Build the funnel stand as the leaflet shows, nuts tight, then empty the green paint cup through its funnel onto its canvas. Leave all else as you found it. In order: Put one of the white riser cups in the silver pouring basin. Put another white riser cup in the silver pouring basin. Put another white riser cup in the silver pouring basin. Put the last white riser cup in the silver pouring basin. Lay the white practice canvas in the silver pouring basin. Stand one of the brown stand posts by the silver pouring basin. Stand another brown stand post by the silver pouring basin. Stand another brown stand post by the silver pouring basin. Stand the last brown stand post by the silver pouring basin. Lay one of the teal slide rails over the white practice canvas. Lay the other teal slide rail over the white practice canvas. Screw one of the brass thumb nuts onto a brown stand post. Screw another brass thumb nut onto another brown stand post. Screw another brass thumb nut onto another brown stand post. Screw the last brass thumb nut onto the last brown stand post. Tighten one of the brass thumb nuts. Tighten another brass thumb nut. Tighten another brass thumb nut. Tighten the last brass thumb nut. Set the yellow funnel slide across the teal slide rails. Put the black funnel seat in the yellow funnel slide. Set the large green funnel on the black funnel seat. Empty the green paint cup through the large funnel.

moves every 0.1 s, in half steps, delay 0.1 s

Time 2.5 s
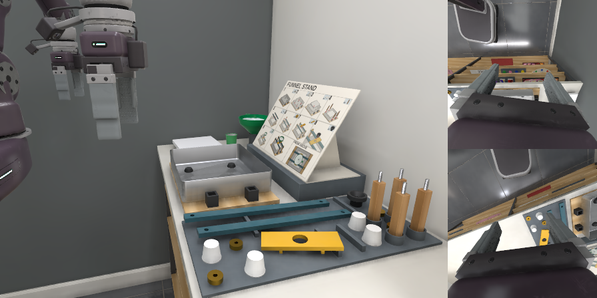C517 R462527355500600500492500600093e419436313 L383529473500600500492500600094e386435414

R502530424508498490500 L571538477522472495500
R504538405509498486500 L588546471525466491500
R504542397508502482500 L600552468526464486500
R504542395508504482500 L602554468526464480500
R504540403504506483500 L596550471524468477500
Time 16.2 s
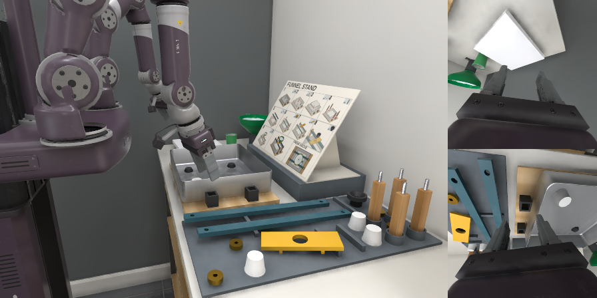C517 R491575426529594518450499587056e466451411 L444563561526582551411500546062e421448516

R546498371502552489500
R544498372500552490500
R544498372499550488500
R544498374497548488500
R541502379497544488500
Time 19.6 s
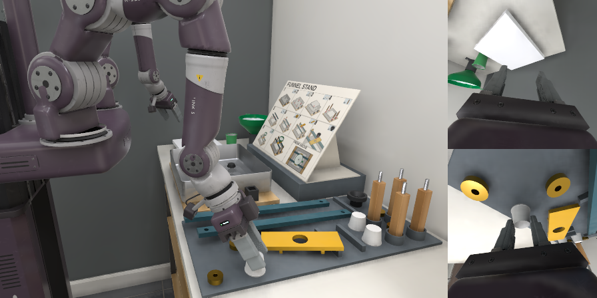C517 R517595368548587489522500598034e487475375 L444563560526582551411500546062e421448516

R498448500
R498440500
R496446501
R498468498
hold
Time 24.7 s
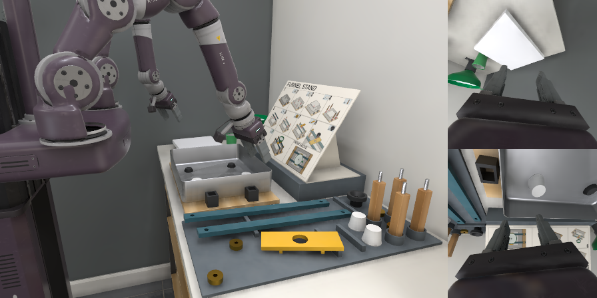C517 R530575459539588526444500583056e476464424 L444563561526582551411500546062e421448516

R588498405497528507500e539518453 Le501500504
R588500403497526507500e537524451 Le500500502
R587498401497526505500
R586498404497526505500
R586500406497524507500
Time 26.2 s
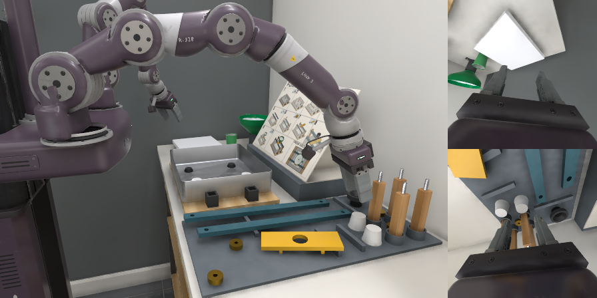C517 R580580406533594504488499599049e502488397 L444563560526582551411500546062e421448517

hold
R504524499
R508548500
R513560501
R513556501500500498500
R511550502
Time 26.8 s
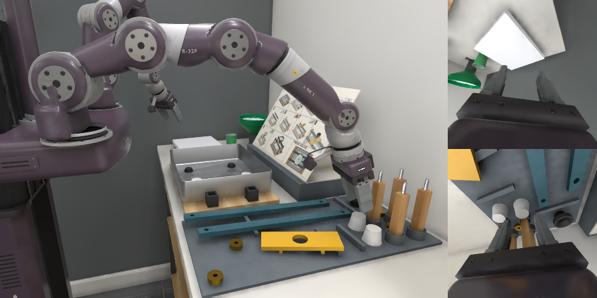C517 R582588406533594504488500599049e504496398 L444563560526582551411500546062e421448517

R508538500
R504522501
hold
hold
hold
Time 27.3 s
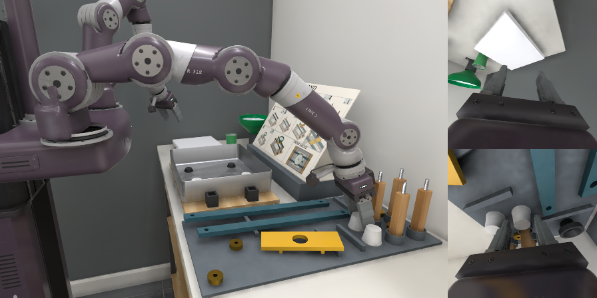C517 R584597407533594504488500599049e505506398 L444563560526582551411500546062e421448517

R498498498
R498498498500500500482
hold
hold
hold
R498484498
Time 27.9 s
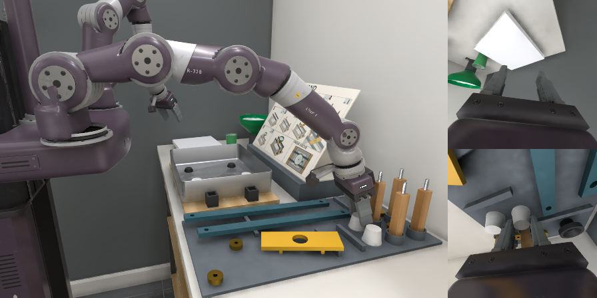C517 R584597407533594504488500599034e505505398 L444563560526582551411500546062e421448517

R498458498
R498440498
R498438498
R498454498
hold
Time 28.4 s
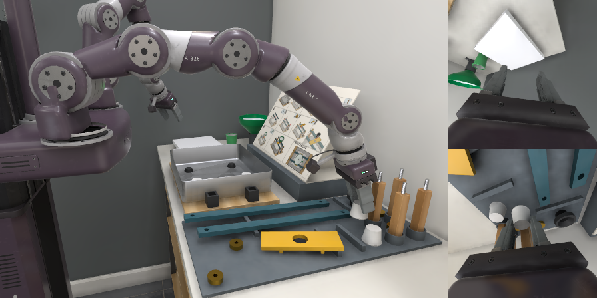C517 R584587407534594504488500599034e504497398 L444563560526582551411500546062e421448517

hold
R500498500
hold
R485490499
R463480498
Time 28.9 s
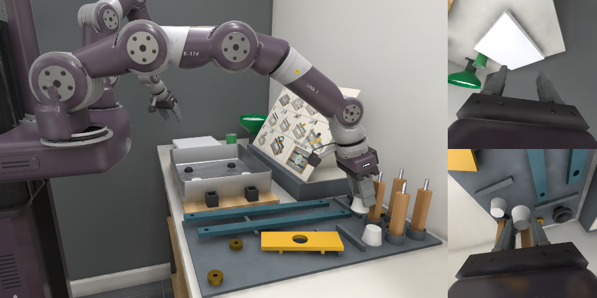C517 R584584407533594504488500599034e504495398 L444563560526582551411500546062e421448517

R435468502500498500500
R408458512500496500500
R394456529500492502500
R392462550500486502500
R398472569500480502500
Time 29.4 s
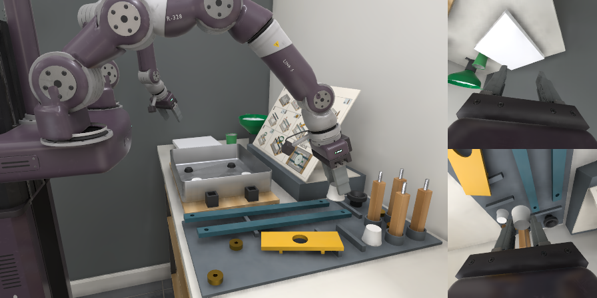C517 R566576410534594505485500599034e495475399 L444563560526582551411500546062e421448517

R408482587500476502500
R417490600500474502500
R425496608500472502500
R428500612500470502500
R430498611500470502500
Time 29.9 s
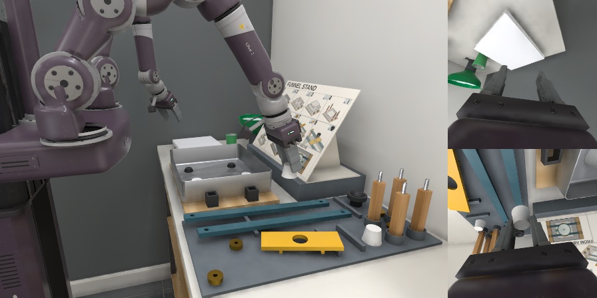C517 R543571433532594512465500594034e483463410 L444563561526582551411500546062e421448517

R428500612500468502500
R428500614500468502500
R428500614500468502500
R428498612502470502500
R428498612502470500500
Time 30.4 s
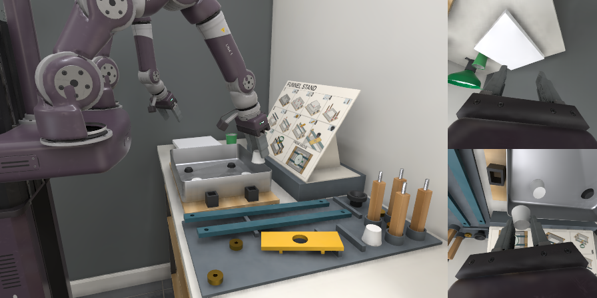C517 R526572462527594519441501580034e474463425 L444563561526582551411500546062e421448517

R428498612502470500500
R428500612502470502500
R430502611500472502500
R447520605500476502500
R480552596502484500500
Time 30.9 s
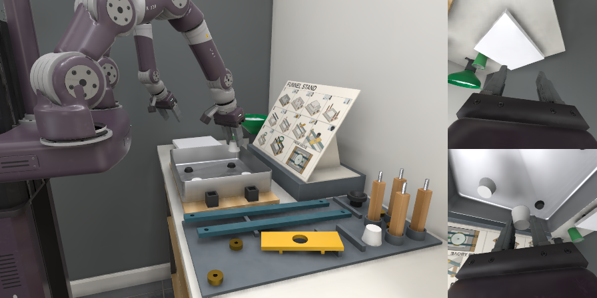C517 R508572491521594525422501563034e466467439 L444563561526582551411500546062e421448517

R501574573502490500500
R512578547
R511568522
R504558507
R500538500
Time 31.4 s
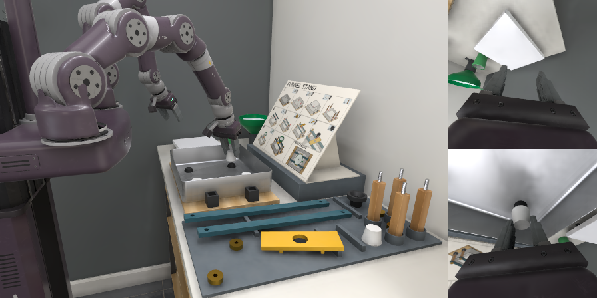C517 R507589508519595527417500556034e468486450 L444563561526582551411500546062e421448516

R500516498502500500500
R500502498
hold
hold
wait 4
R499496496500500500515
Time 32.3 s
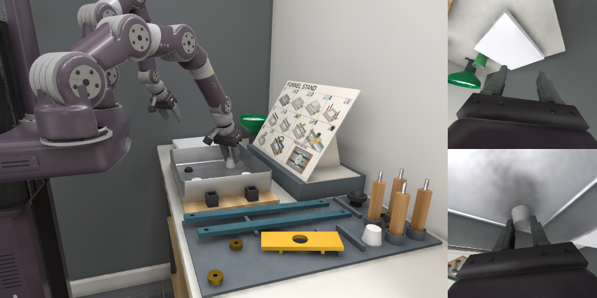C517 R507594509519594528417500556034e468490451 L444563561526582551411500546062e421448517

hold
hold
hold
R498486498 L498504500498498490500
R498462498 L495516503494492473500
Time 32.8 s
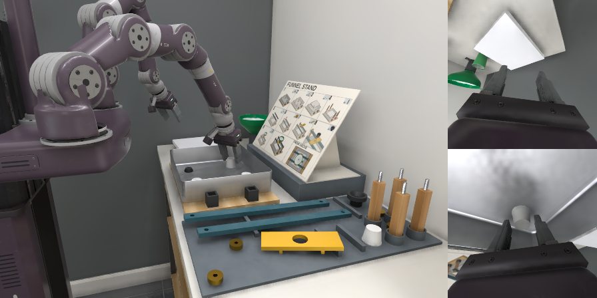C517 R507594508519594528417500556049e468490451 L444563561526582551411500546062e421448517

R500434498 L493526506488488455500
R499416496 L491532506484488444500
R511422477500504500500 L491536506481488441500
R533448444502512500500 L491534506481488439500
R553476415502520500500 L491532504479488439500
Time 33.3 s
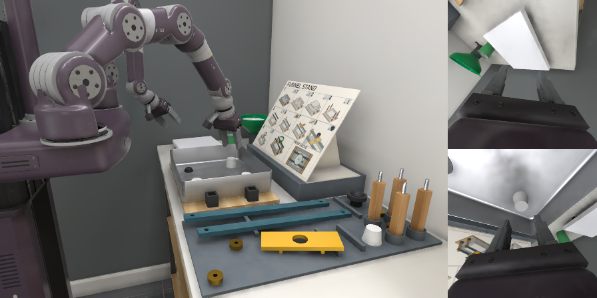C517 R508578507519594528418500557049e467478447 L443571563552572545415539535062e412459532

R563492401502522500500 L491530504479488441500
R566496398500524498500 L489530506479490441500
R566498396500526498500 L487530507479492441500
R566500396500526498500 L485530507477496441500
R565500394502526498500 L487530507478498443500
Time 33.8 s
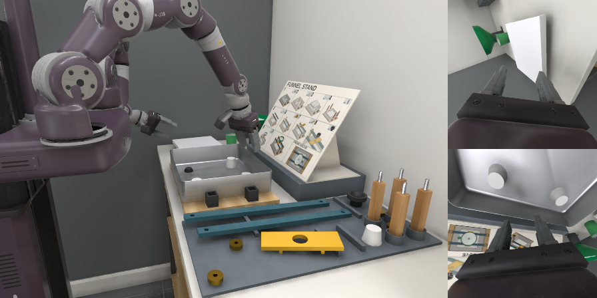C517 R524575483525593525431500572049e474470434 L441579565580544540447583515062e393485548

R567498394502526498500 L487530507478498445500
R567500394500526498500 L487532507481498449500
R567498394500526498500 L489534504486500462500
R567498394500528498500 L494536501492500481500
R567498394500528498500 L498526498
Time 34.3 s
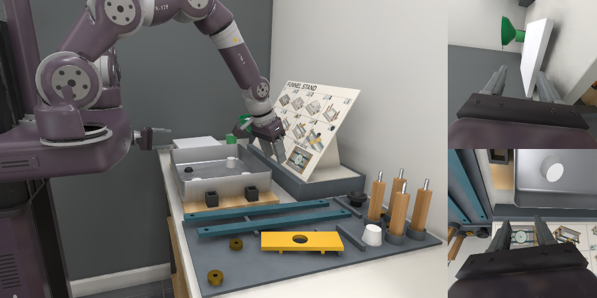C517 R541575456532593519449500586049e482469421 L438588567593510536490599497062e382514552

R567498394501526496500 L500512498500498500500
R567498394501526496500
R565498394500526498500
R565498392500524498500
R567498392499524496500
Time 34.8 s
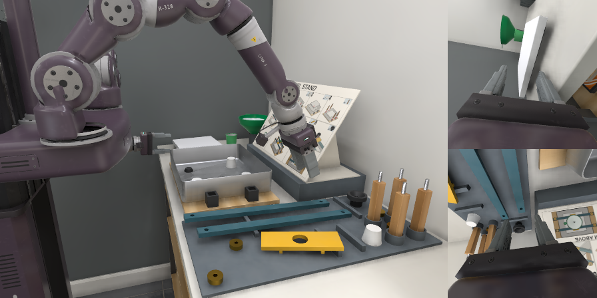C517 R558575429537592512471499596049e490471408 L438592567593508536493600496062e382519552

R567498394499524496500
R565498394499524496500
R560502397499522496500
R556506406499518496500
R542514430500514498500
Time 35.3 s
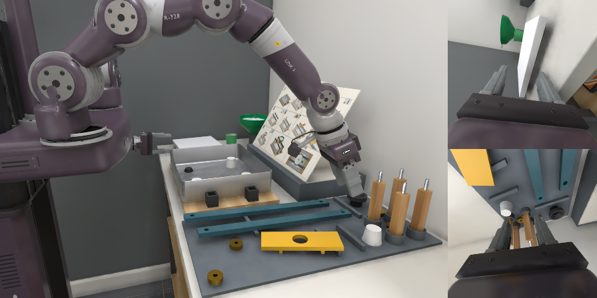C517 R575575402540591504491499600049e497478395 L438592568593508536493600496062e382519552

R522522460
R509522484
L498498498
hold
R498500498
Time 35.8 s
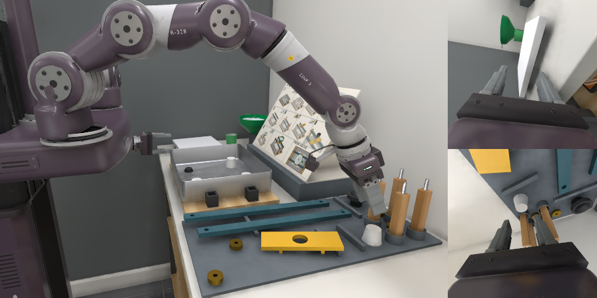C517 R581580392541591501497500600049e501486390 L438592567593508536493600496062e382519552

hold
hold
R506522499
R514546499
R518558500
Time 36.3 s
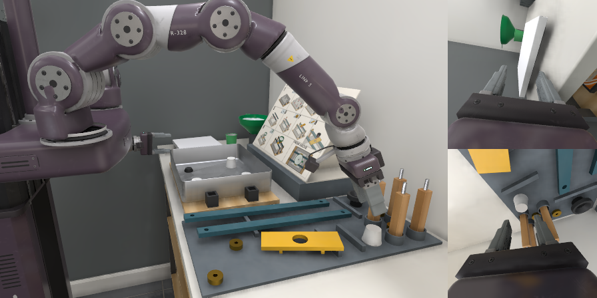C517 R581581392541591501497500600049e501487391 L438592567593508536493600496062e382519552

R518556498
R514548499
R512540497
R508522498
hold
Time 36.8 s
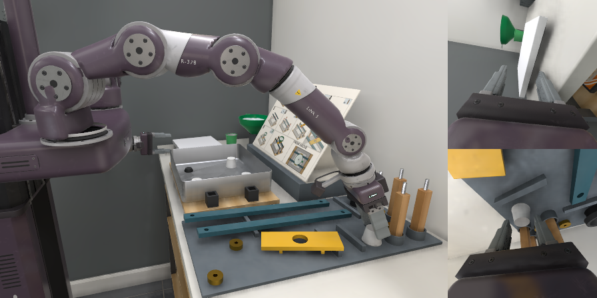C517 R586595392541591501497500600049e505502391 L438592567593508536493600496062e381519552

hold
R498498498500500498482
hold
hold
hold
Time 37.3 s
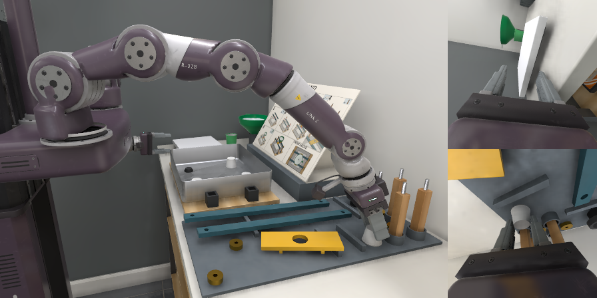C517 R586596392542591501497500600035e505504391 L438592567593508536493600496062e381519552

R498494498
R498470498
R500446498
R498440498
R498448498
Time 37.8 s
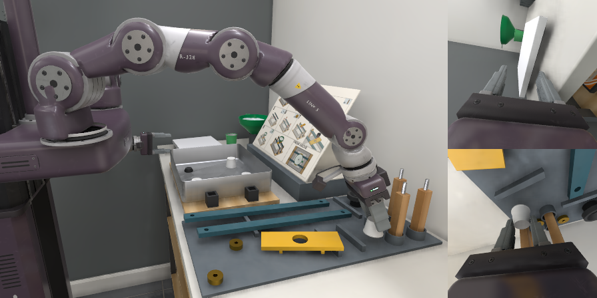C517 R586589392542591501497500600034e504499391 L438592567593508536493600496062e381519552

R498468498
hold
R500498498
hold
R496496499
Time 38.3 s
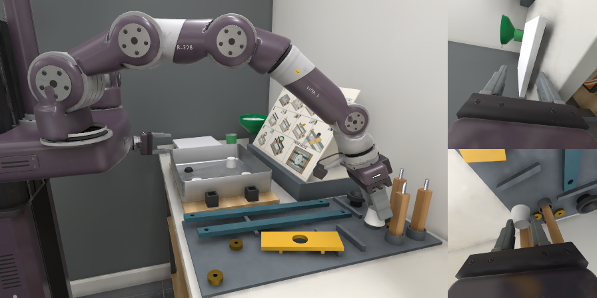C517 R586584392542591501497500600034e503493391 L438592567593508536493600496062e382519552

R473486500
R449474501
R420462509500498502500
R398458520500496502500
R387460535500492502500
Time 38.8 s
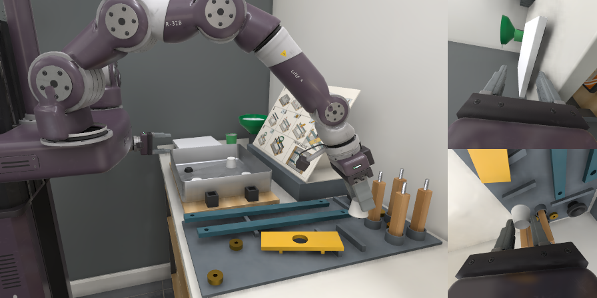C517 R574578394542591501497500600034e498482391 L438592567593508536493600496062e381519552

R386466549500488502500
R391476564500482502500
R398486577500478502500
R404494588501476504500
R408498595500472502500
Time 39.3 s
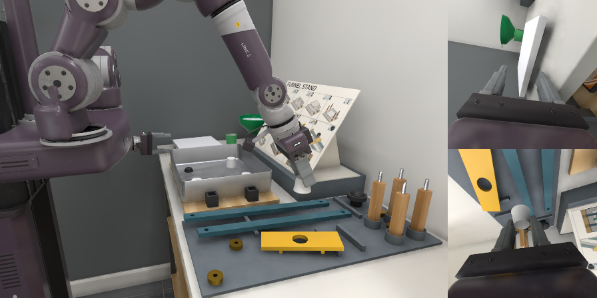C517 R546571410542590507482500598034e483462398 L438592567593508536493600496062e382519552

R409498601500470502500
R410498603500470502500
R410500603502468502500
R408500606502466502500
R408498606502464502500
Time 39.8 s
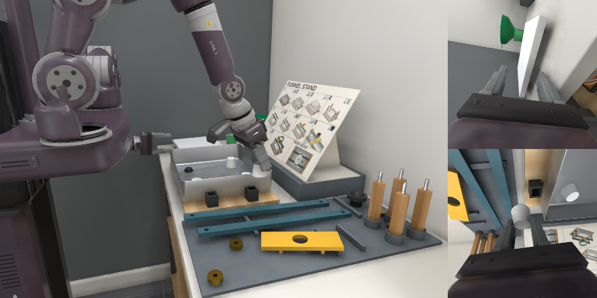C517 R523571435538591517457501590034e472458409 L438592567593508536493600496062e382519552

R406498606500462502500
R404500605500462502500
R404500605502462502500
R404500605502462502500
R403500603500462502500
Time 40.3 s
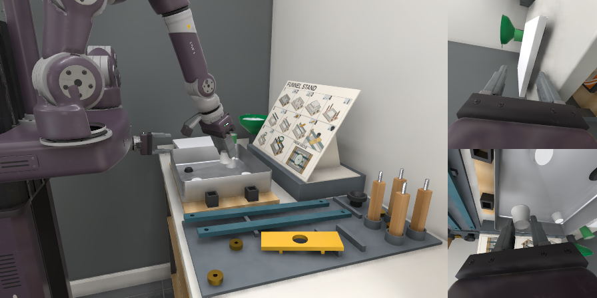C517 R500571461530591529430500571034e461456420 L438592567593508536493600496062e382519552

R403500601500464500500
R401500601502464500500
R401500601502466500500
R404504596500468502500
R421532578500474502500
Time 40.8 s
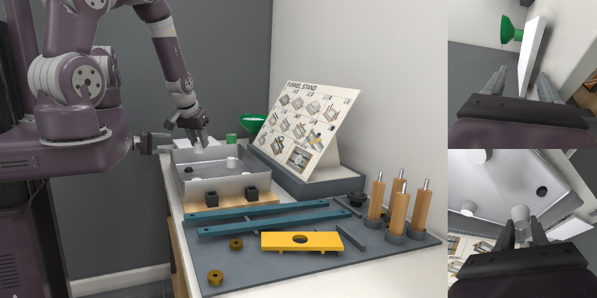C517 R477571487519591537411500546034e451458432 L438592567593508536493600496062e382518552

R442564555502482500500
R467580529
R486578509
R496566501
R500552498
